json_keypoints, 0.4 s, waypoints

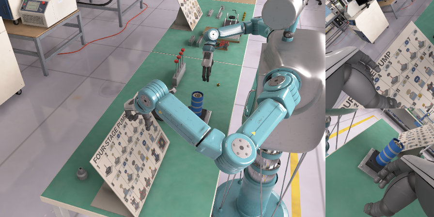R 369 -269 937, -7 1 -100, 7 100 0, 44, tips 15 12 125, 24 72 126, 7 70 125. L 506 386 1108, -5 -13 -99, -94 34 0, 44, tips 15 -6 124, 15 -87 125, 6 -44 74. Base. Camera 191 1106 1783, 24 -75 -62, -95 -30 0
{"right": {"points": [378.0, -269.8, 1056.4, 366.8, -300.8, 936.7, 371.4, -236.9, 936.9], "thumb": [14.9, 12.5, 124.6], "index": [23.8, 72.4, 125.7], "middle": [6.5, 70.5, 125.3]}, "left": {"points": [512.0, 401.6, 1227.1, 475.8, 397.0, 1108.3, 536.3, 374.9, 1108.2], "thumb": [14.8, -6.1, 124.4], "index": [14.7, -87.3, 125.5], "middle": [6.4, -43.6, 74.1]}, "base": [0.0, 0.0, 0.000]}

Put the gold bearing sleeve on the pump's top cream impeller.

{"right": {"points": [328.9, -385.2, 1005.9, 334.4, -408.7, 885.9, 319.6, -362.9, 885.9], "thumb": [14.9, 22.6, 124.6], "index": [23.8, 67.3, 125.7], "middle": [6.5, 66.9, 125.3]}, "left": {"points": [512.1, 401.7, 1226.5, 476.0, 397.0, 1107.8, 536.1, 375.1, 1107.6], "thumb": [14.8, -6.2, 124.4], "index": [14.7, -87.5, 125.5], "middle": [6.4, -43.4, 73.7]}, "base": [0.0, 0.1, 0.000]}
